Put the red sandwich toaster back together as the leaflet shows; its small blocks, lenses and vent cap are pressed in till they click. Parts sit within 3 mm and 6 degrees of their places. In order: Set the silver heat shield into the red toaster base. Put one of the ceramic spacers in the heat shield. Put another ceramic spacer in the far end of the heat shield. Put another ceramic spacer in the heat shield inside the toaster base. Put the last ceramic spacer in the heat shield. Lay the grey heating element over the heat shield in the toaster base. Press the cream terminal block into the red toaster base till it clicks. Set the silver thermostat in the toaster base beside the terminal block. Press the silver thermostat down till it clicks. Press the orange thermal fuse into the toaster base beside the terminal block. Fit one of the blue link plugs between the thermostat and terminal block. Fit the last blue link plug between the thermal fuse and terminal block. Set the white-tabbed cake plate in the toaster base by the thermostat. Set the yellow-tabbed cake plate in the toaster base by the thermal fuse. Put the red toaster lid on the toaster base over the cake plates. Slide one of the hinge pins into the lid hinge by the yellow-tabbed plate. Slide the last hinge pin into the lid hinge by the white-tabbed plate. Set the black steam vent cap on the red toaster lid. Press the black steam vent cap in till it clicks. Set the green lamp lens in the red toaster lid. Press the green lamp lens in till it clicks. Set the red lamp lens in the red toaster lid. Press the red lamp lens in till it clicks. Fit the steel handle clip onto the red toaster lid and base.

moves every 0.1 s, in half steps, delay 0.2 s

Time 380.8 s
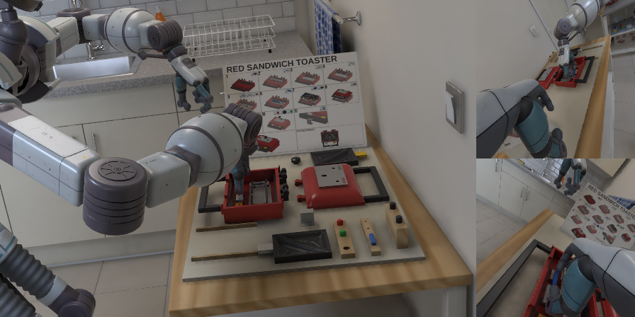C520 R482673660496600504506497600022t524528634i525586636m509556579e429617536 L451640737500600500426500567028t524475634i524408636m509446592e349580832

R500510500
R500508500
hold
hold
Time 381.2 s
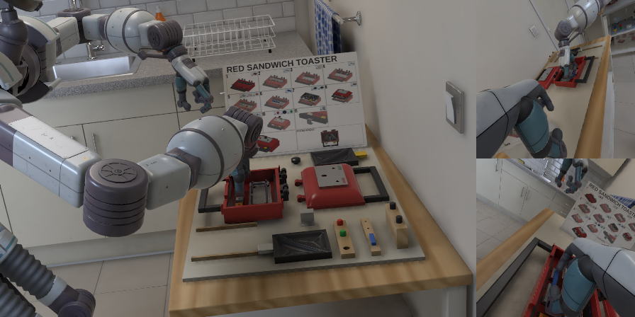C520 R482675660496600503506497600022t524528634i525586636m509556579e429618536 L451640737500600500426500567028t524475634i524408636m509446592e349580832

Rt501512496i502488496
Rt501504499i501496499
Rt500499500i500501500
hold
Rt500499500i500502500
Rt500498500
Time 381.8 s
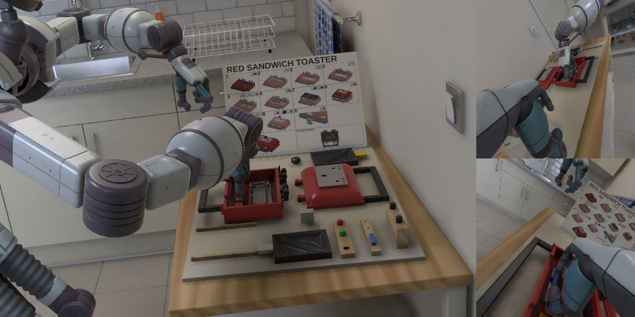C520 R482676660496600504506497600022t524528634i525586636m509556579e429618536 L451640737500600500426500567028t524475634i524408636m509446592e349580832

Rt500496500i499503500
Rt500497500m500500501
Rt500500499m500499506
Rt500502499i500501499m500498509
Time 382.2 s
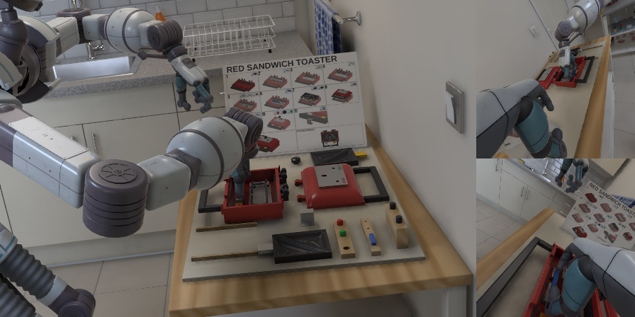C520 R482676660496600504506497600025t524526634i525588636m509556579e429618536 L451640737500600500426500567028t524475634i524408636m509446592e349580832

Ri500500499m500498509
Rm500500507
Rm500500505
hold
